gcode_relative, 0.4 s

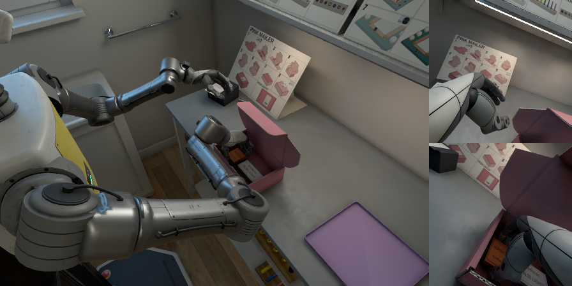R 618 69 830, 2 0 -100, 100 -1 2, 54, tips 12 12 134, 25 82 135, 7 83 135, -11 83 131. L 678 229 1003, 30 -76 -58, -93 -36 0, 33, tips 15 -26 134, 25 -75 135, 7 -75 136, -11 -75 131. Base. Camera 212 -545 1637, 32 63 -71, 86 -51 -7

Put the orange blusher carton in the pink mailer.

T1 G91 G1 X0.0 Y-0.1 Z-0.4 A0.0 B0.0 C0.0 S60.0
T1 M100 (thumb) -0.3 -9.1 0.5
T1 M100 (index) 0.2 7.4 0.5
T1 M100 (middle) 0.0 6.0 0.6
T1 M100 (ring) 0.0 6.3 0.2
T2 G91 G1 X0.0 Y0.0 Z0.0 A0.0 B0.0 C0.0 S32.7
